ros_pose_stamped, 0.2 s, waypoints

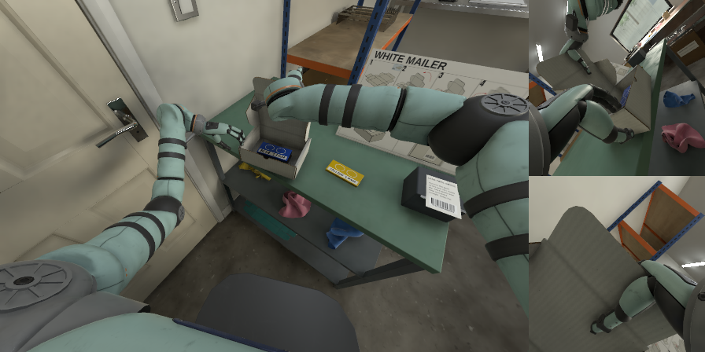R 660 51 213, 60 -5 -80, 80 -7 60, 81, tips 13 -10 103, 18 89 104, 3 89 105. L 552 228 69, 11 -43 -89, -22 87 -45, 42, tips 13 -13 104, 18 -66 105, 3 -69 105. Base. Camera 137 19 500, 57 15 -81, 21 -98 -3
right_pose: {position: {x: 0.6599, y: 0.0513, z: 0.2130}, orientation: {x: 0.701, y: 0.640, z: 0.212, w: 0.233}}
right_gripper: {position: 0.0806}
right_thumb: {thumb_x: 0.0128, thumb_y: -0.0103, thumb_z: 0.1028}
right_index: {index_x: 0.0181, index_y: 0.0888, index_z: 0.1042}
right_middle: {middle_x: 0.0029, middle_y: 0.0894, middle_z: 0.1052}
left_pose: {position: {x: 0.5524, y: 0.2277, z: 0.0694}, orientation: {x: -0.119, y: 0.966, z: -0.229, w: 0.031}}
left_gripper: {position: 0.0417}
left_thumb: {thumb_x: 0.0126, thumb_y: -0.0130, thumb_z: 0.1044}
left_index: {index_x: 0.0179, index_y: -0.0662, index_z: 0.1050}
left_middle: {middle_x: 0.0029, middle_y: -0.0686, middle_z: 0.1048}
base: {forward: 0.0000, left: 0.0000, turn_left: 0.000}

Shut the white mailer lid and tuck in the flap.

right_pose: {position: {x: 0.6487, y: 0.0562, z: 0.1856}, orientation: {x: 0.688, y: 0.629, z: 0.244, w: 0.267}}
right_thumb: {thumb_x: 0.0123, thumb_y: -0.0108, thumb_z: 0.1026}
right_index: {index_x: 0.0180, index_y: 0.0893, index_z: 0.1048}
right_middle: {middle_x: 0.0030, middle_y: 0.0886, middle_z: 0.1051}
left_pose: {position: {x: 0.5530, y: 0.2270, z: 0.0629}, orientation: {x: -0.120, y: 0.967, z: -0.222, w: 0.025}}
left_gripper: {position: 0.0380}
left_thumb: {thumb_x: 0.0125, thumb_y: -0.0130, thumb_z: 0.1044}
left_index: {index_x: 0.0176, index_y: -0.0651, index_z: 0.1053}
left_middle: {middle_x: 0.0039, middle_y: -0.0635, middle_z: 0.1057}
base: {forward: 0.0002, left: -0.0003, turn_left: 0.000}
